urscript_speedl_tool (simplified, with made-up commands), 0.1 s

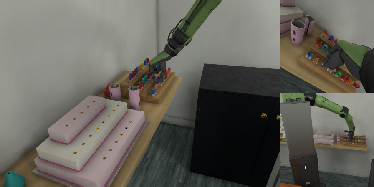R 63 398 861, 2 100 -2, -94 2 34, 0, tips 15 37 124, 16 57 125, 6 44 70, -10 40 61. Base. Camera 478, -2 48 88, 100 4 0

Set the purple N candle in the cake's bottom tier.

speedl(in_tool([0.097, 0.019, -0.151, 0.23, 0.40, -0.90]), a=5)
rq_move(254)
set_thumb([0.000, 0.000, 0.000])
set_index([0.000, 0.000, 0.000])
set_middle([0.000, 0.001, -0.012])
set_ring([0.000, 0.000, 0.000])
set_base([0.000, 0.000, 0.00])
